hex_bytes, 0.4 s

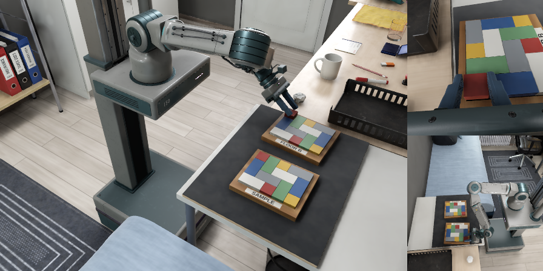R 328 786 1020, 63 61 -48, -61 0 -79, 36. Base. Camera 852, 0 67 74, 100 0 0

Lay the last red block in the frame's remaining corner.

7DF824846800800800B28800800800
